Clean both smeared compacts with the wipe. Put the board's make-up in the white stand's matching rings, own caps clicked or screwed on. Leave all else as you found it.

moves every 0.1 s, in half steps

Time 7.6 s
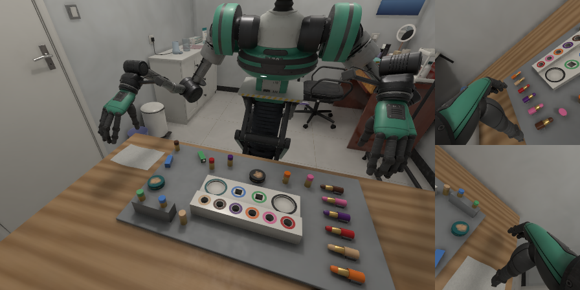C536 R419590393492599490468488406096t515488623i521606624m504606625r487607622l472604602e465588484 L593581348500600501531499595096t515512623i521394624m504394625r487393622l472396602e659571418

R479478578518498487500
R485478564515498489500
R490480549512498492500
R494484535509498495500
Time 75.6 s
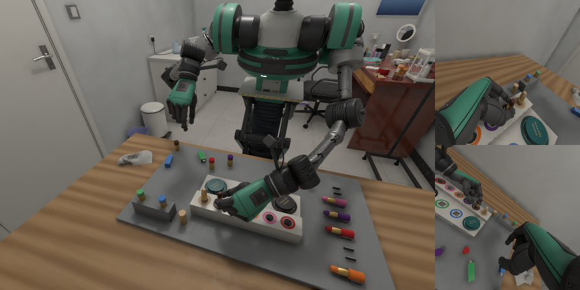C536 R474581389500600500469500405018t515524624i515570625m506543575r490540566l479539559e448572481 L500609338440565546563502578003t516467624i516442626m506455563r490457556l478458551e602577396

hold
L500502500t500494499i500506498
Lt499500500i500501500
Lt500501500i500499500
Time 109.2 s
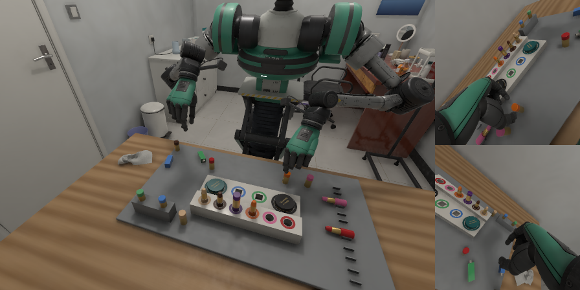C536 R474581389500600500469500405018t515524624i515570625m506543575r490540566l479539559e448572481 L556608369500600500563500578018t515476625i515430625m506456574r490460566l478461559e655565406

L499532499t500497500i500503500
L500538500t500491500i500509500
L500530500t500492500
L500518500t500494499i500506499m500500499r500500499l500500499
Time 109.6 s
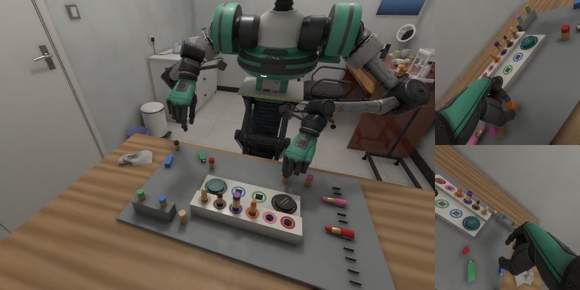C536 R474581389500600500469500405018t515524624i515570625m506543575r490540566l479539559e448572481 L556615369500600501563499578008t515470625i515437626m506456574r490460566l478461559e655567407

L499508501t500500499i500502500m501500500r500500501l501500500
Lt500496499i501506499r500499500
Lt501491498i502509498m500500497r500499498l500499498
Lt501488497i502512496r500500497l501500497
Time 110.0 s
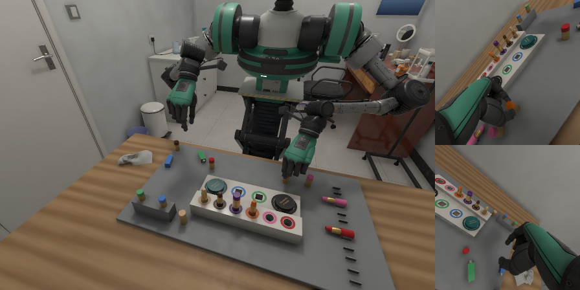C536 R474581389500600500469500405018t515524624i515570625m506543575r490540566l479539559e448572481 L555616369500600500563499578007t515469624i516438626m506456572r490459565l479461558e655567408

Lr500500497l501500497
Lt501488497i501512496m500500497r500500497l501500498
Lm500500497r500500497l500500498
Li502511497m500500497l500500498
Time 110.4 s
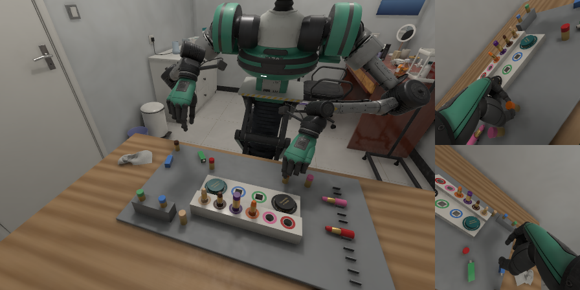C536 R474581389500600500469500405018t515524624i515570625m506543575r490540566l479539559e448572481 L555616369500600501563499578006t515469624i515439625m506456569r491460561l479461555e655567408

Lm500500497r500500497l500500498
hold
L497490497m500500497r499499497l500499498
L493470493
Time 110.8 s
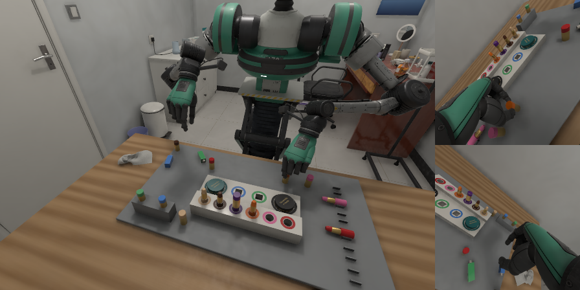C536 R474581389500600500469500405018t515524624i515570625m506543575r490540566l479539559e448572481 L555615369500600501563499578006t515468624i516438626m506456566r490459558l479460553e655567407

L479450476m500500497l500499498
L460440455500498500500e456500456
L443436436t502489497m500499498r500499499l500499499
L435436427
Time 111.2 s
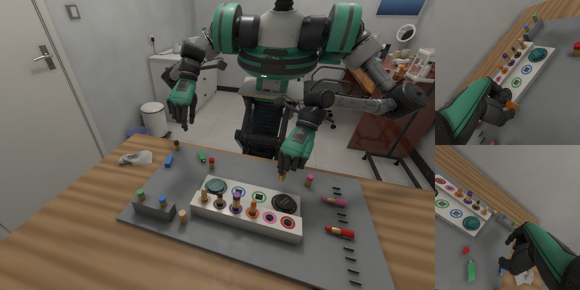C536 R474581389500600500469500405018t515524624i515570625m506543575r490540566l479539559e448572481 L547603360500600501562499578006t515468624i516438626m506455563r490459557l478459551e647567400

L433438425
L433438425r500499499
L433438425
L433438425
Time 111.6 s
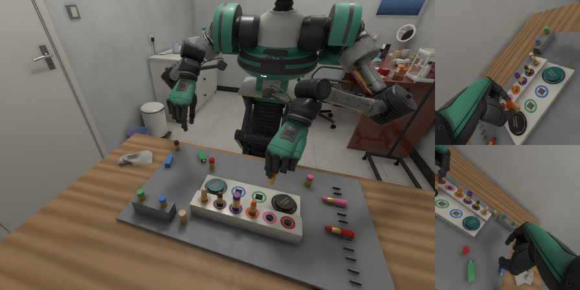C536 R474581389500600500469500405018t515524624i515570625m506543575r490540566l479539559e448572481 L533591345501600501563499578007t516468624i516438626m506455563r490458556l478459551e629566390

L435452427499500501500
L435474427
L451502442
L472526466
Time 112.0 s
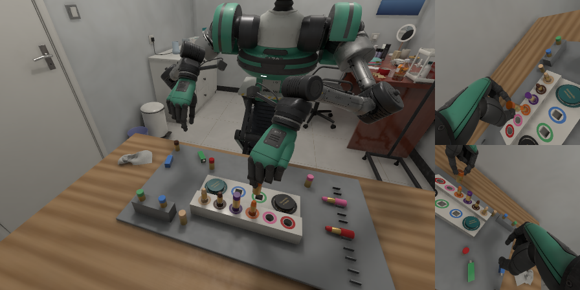C536 R474581389500600500469500405018t515524624i515570625m506543575r490540566l479539559e448572481 L521587332501600502563498578007t516468624i516438626m506455563r490458556l478459551e613561384

L492532488
L500522500
L501506501
hold
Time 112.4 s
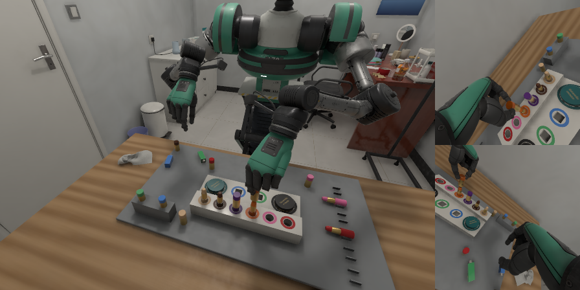C536 R474581389500600500469500405018t515524624i515570625m506543575r490540566l479539559e448572481 L521591332500600501563499578007t516468624i516438626m506455563r490458556l478459551e612562384

hold
hold
L501506499
L504514499
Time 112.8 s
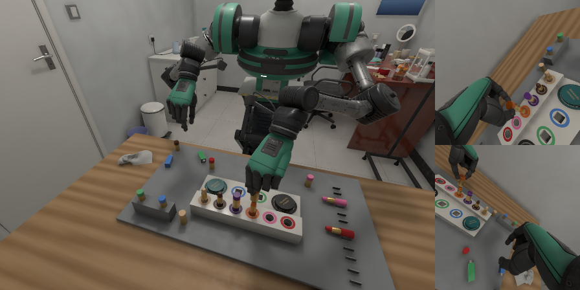C536 R474581389500600500469500405018t515524624i515570625m506543575r490540566l479539559e448572481 L521591332500600501563499578007t516468624i516438626m506455563r490458556l478459551e612562384

L504522499
L501524499
L500530500e505506503
L500536500
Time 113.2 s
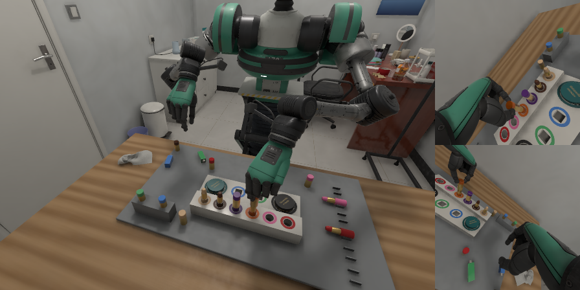C536 R474581389500600500469500405018t515524624i515570625m506543575r490540566l479539559e448572481 L521596331500600501563499578007t516468624i516438626m506455563r490458556l478459551e613564385

L501536501
L500528500
L499516501
L500506500
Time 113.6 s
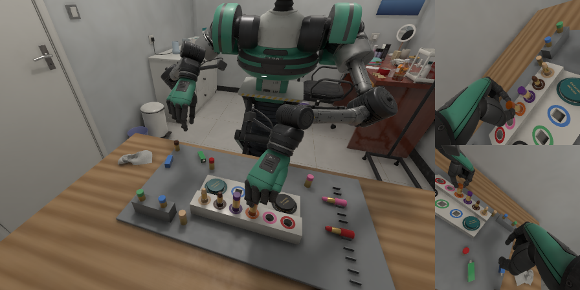C536 R474581389500600500469500405018t515524624i515570625m506543575r490540566l479539559e448572481 L521602331500600501563499578007t516468624i516438626m506455563r490458556l478459551e613566386

hold
hold
L500502500t501494498i501506498
Lt500501500i500501500
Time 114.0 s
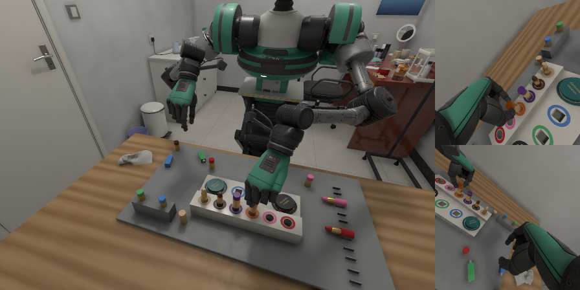C536 R474581389500600500469500405018t515524624i515570625m506543575r490540566l479539559e448572481 L521602331500600501563500578007t516469624i516438626m506455563r490458556l478459551e613566386

Li500499500
Lt500501500i500498500
L500502500t500502500i500498500
Lt500503500i500497500
